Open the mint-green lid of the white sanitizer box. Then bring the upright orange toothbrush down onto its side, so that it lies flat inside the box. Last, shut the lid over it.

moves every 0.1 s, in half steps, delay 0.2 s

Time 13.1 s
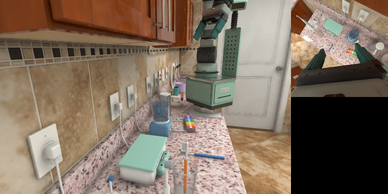C515 R563489434450584482462498593094e601420523

hold
R499502498
R496508495
R490516491502498499500
R484526484506496500500
R477538476506496500500
R473552469509496501500e480514448
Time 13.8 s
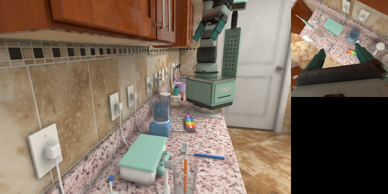C515 R562491432450585482462497592094e600421521

R467566467511494502500e480520437
R466578463514492504500e480526429
R464586464514490504500e480534422
R464596464517488507500e484540417
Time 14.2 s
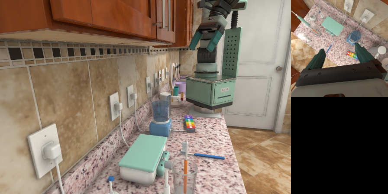C515 R556503426450586486458490590094e596424510

R463606466520486510500e490550408
R464612468521484512500e497558406
R465612472522482514500e507564409
R466616476525480517500e517574407
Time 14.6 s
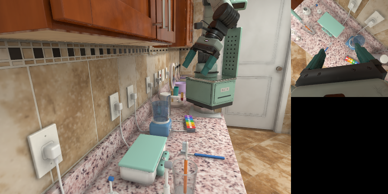C515 R548524418447584494452476584094e592433491

R468614481525478519500e524580411
R469606485525476519500e530582422
R472594486524474521500e537584430
R475588489524474521500e542586437
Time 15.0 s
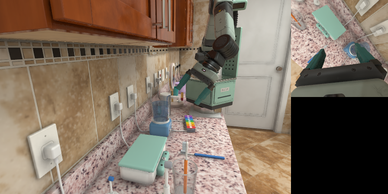C515 R539552412436577501444453568094e597454467

R479576488524474521500e543584447
R482566489524474521500e544580457
R483554489521474518500e543574466
R486546490519476517500e541566473
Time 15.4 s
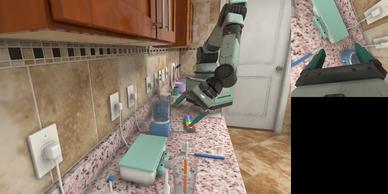C515 R534570410424565501442432545094e606472455

R490536491516480516500e536558481
R493528492513482513500e529548486
R495520491510486509500e522538490
R498514494506490506500e515526495
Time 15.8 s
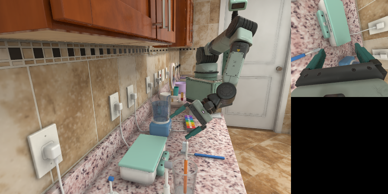C515 R531579408418557497445421527094e612483451

R499506498503496503500e509514497
hold
hold
R492506501500500500460
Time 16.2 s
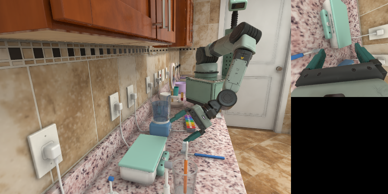C515 R531582407415553493447417519094e615489450

R483510500500500500460
R472516499500500500460
R465520497500500500460
R461520497500500500460
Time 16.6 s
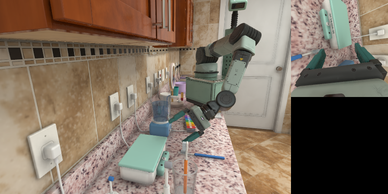C515 R528584406415553493447417519083e613491449

R463520498500500500469
R468518498
R474514498
R482506498
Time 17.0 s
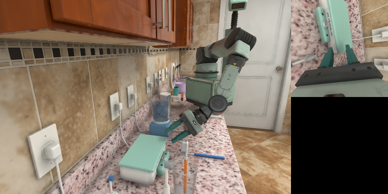C515 R521588406415553494447417519032e608495448

R489500498
R494490500
R496478501
R494458502499500498500
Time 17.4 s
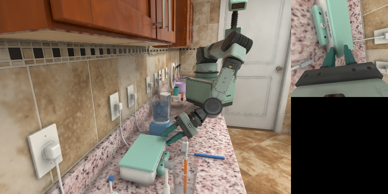C515 R517589405415553494447417519030e605498447

R487438505499500496500
R472428510499500496500
R458430514499500496500
R443436520499500496500
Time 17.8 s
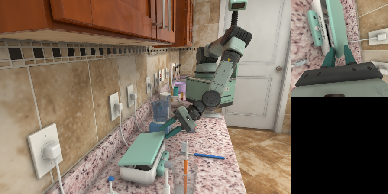C515 R514579406416554493445418519030e603486450

R438446523498500494500
R429454527498500494500
R427466527499500496500
R427478527499500496500
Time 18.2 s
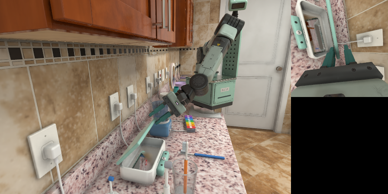C515 R502565411418557492442421520030e593475455

R436488522499500496500
R451494517
R474500509499500498500
R487502505
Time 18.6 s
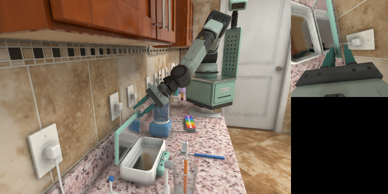C515 R488561416420560492440423521030e584473458

hold
hold
hold
R519488500
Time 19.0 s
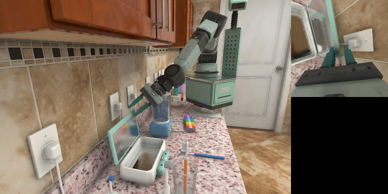C515 R484561417421560492439423521030e581473458

R537476498497498499500
R557482474486494490500e538468506
R568496451474490479500e536472507
R570506434466486474500
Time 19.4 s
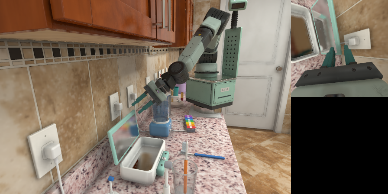C515 R492558415423562487437426523030e587468459

R568516426462484471500
R567520424462484471500
R567518424462484471500
R569514419461484471500
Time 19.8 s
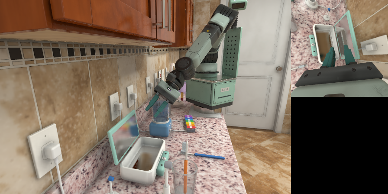C515 R507561399440570461420449532030e596469457

R569512417461484473500
R571514416461484473500
R566516420464484474500
R551518426469486477500
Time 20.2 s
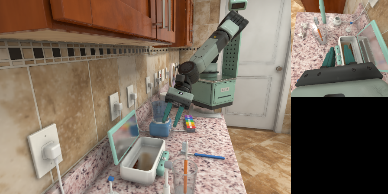C515 R521564384459567438409474533030e602475454

R532522434474488479500
R511520452481492488500
R500518468489496493500
R497510486494498496500
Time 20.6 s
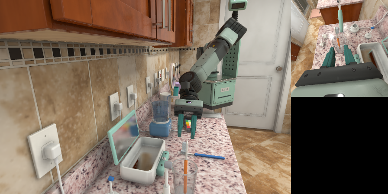C515 R531568367476556420404498527030e598486450

hold
R498500501
hold
hold
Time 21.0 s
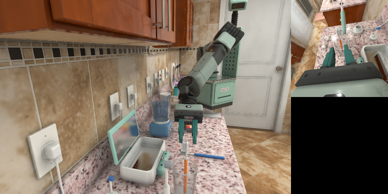C515 R530569365478554419403500526030e596488450

hold
R496508489500500500497
R492518475
R487528462
R484532453
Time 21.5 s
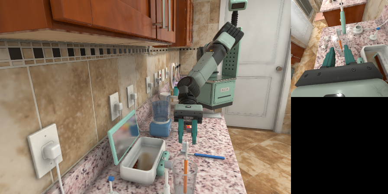C515 R530570364478554419403500526030e595489450

R484530455
R488526460
R493516475
R495508487
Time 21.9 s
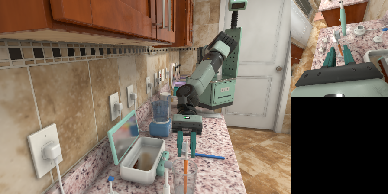C515 R526577354478554419403500526027e587501449

R498504494
R499502498
hold
R500498500500500500473
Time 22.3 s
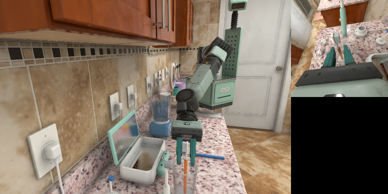C515 R526579351478554419403500526027e586503449

hold
hold
hold
hold
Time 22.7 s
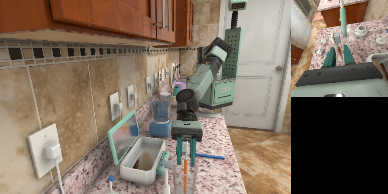C515 R526579351478554419403500526020e586503449

hold
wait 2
R500478500
R500452500
R500424500
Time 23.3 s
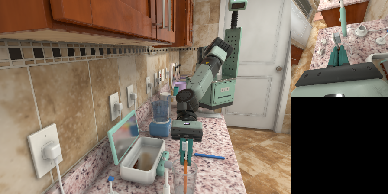C515 R526579351478554419403500526008e586503449

R500406500
R499400503501504496500
R496408508500510487500
R488438519498522469500
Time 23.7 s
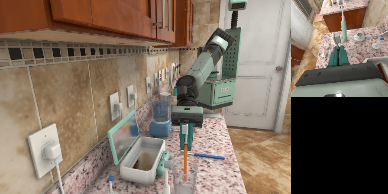C515 R526561351478554419404501526008e587487452

R479470531496534453500
R476498536494542445500
R477508538492550439500
R476516540491554437500
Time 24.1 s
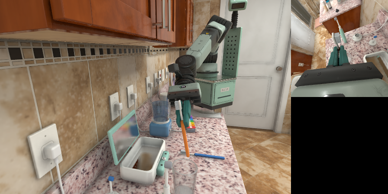C515 R522549356477558422414526544008e583476456

R476518540492554439500
R476522540491556437500
R474522541491558437500
R476526540489560438500
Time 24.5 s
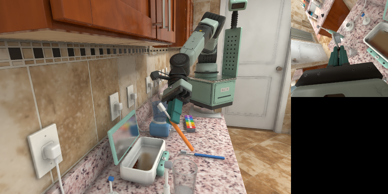C515 R517553365476565428460561568008e578473459

R476530542489562438500
R476534542491564437500
R476534540492564439500
R476538540491566442500
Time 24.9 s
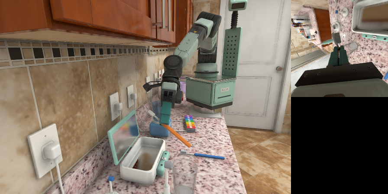C515 R511559374476571434524570567008e575473460

R476540540492566446500
R478546539494568445500
R478550539494570447500
R477550538495568449500
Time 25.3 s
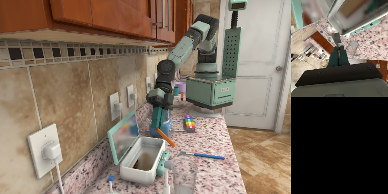C515 R507566382477577440574554541008e573476460

R478550535494566451500
R481544532496558459500
R488534525496546465500
R491522518498532475500
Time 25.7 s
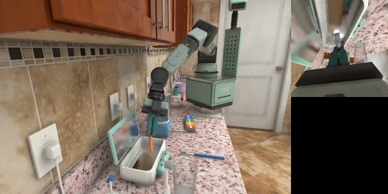C515 R502577390480583448598520494008e570484458

R495514510499520485500
R497506503
R498502501499502498500
R500500500
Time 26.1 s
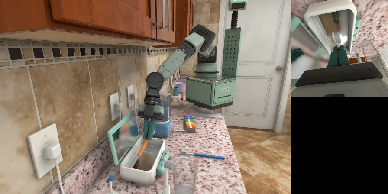C515 R499583394483586452595500467008e568488458

hold
R500502500
R500516500
R500534500
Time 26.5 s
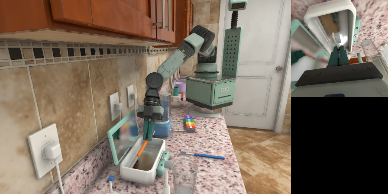C515 R499583394484586452594500467008e568488458

R500554500
R500566500
R500558500
R500540500
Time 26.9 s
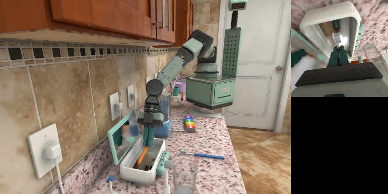C515 R499592394484586452594500467008e566493457

R500524500
R500512500500500500516
hold
R500500500
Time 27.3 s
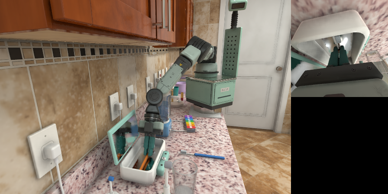C515 R499600394484586452594500467008e564500457

hold
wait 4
R500478500
R497454499501500502476
R489428499503500509500
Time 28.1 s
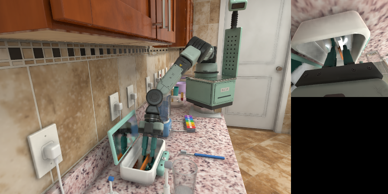C515 R499600394484586452594500467024e564499457

R481412500506500517500
R470414498508500525500
R461426498512502530500
R459430497513502531500
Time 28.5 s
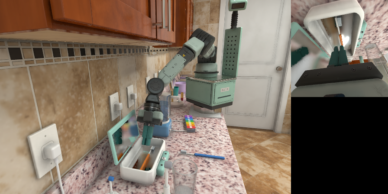C515 R497586394478586454594507467000e569491457

R459430497512500534500
R457430498512500536500
R456430500514500533500
R449436505512500530500
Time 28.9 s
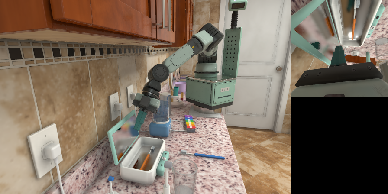C515 R487568394455581462588535469000e579488454

R441448512509500526500
R442484516506500517500
R454514514503502509500
R491530503
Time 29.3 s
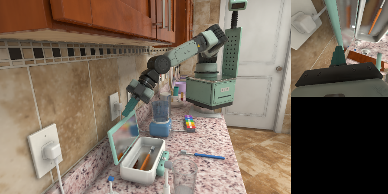C515 R477556395440573468580554473000e580490453

R528528490499500504500
R555518481500500506500
R571516473502500506500
R575528472503500503500
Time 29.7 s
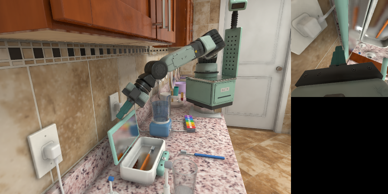C515 R475559395435569469576559473000e583494451

R568530477504500505500
R566532477503500508500
R561540479503500508500
R552548480502500506500
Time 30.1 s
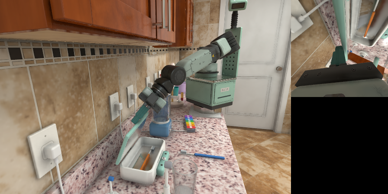C515 R489564390432567471574563474000e595498448

R545556482502500506500
R536560488503500508500
R528562490503500508500
R519552493502500506500
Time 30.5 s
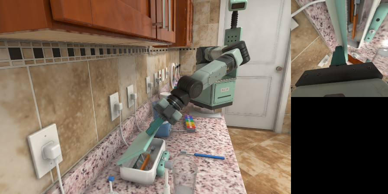C515 R501574386429564472570567475000e606510446

R509538497501500504500
R504524499
R502516499
R500508500
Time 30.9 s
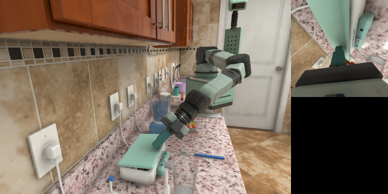C515 R505586385426561473567570476000e610524447

hold
hold
R503484501e503482497
R507466502500500500540e511464496
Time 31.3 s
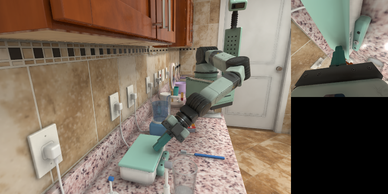C515 R505587384426561473567570476000e610525448

R512446504501500502540e522450497
R519432506500500500540e529442498
R528426507500500500540e537438502
R532428512502500499540e540442505
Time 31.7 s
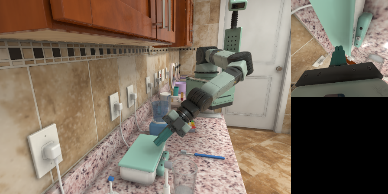C515 R507578385425561473566571476015e614514447

R532434512502500499540e541448507
R527442510500500500540e534456507
R520458508500500500529e525470506
R512474504e515484506
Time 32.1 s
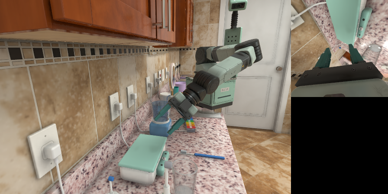C515 R513565387426561473567571477065e621504448

R507488502e507494502
Re503498501
hold
hold
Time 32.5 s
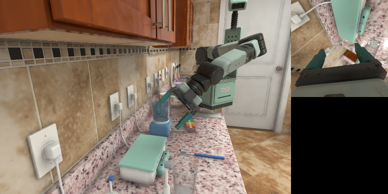C515 R517558389426561473567571477094e625500449

hold
hold
hold
hold
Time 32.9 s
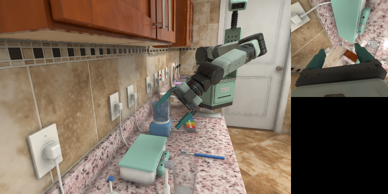C515 R517558389426561473567571477094e625500449

hold
hold
hold
hold
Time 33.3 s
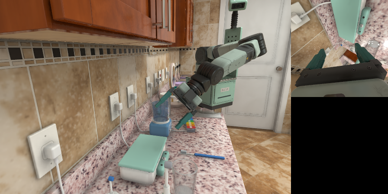C515 R517558389426561473567571477094e625500449

done
